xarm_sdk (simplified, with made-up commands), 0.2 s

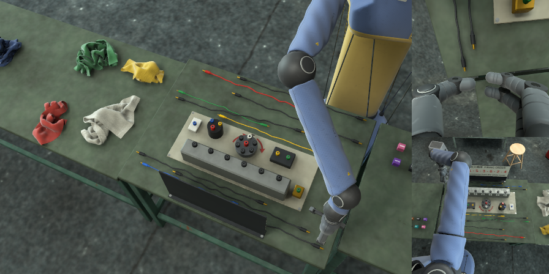R 944 -141 982, -5 7 -100, -93 36 7, 17, tips 0 -21 159, 15 19 160, -15 19 160. Base. Camera 1452 -347 2623, -43 -20 -88, -25 96 -9
arm.set_servo_cartesian([944.3, -141.3, 982.3, 176.0, 3.0, -111.3])
arm.set_gripper_position(97)
arm.move_thumb(0.0, -20.7, 158.9)
arm.move_index(15.2, 19.1, 160.1)
arm.move_middle(-15.2, 19.1, 160.1)
base.move(0.0, 0.0, 0.0)

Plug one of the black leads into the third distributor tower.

arm.set_servo_cartesian([975.6, -166.1, 940.4, 176.8, 3.7, -106.8])
arm.set_gripper_position(96)
arm.move_thumb(0.0, -21.2, 158.7)
arm.move_index(15.2, 19.1, 160.6)
arm.move_middle(-15.2, 19.1, 160.6)
base.move(0.1, -0.1, 0.0)
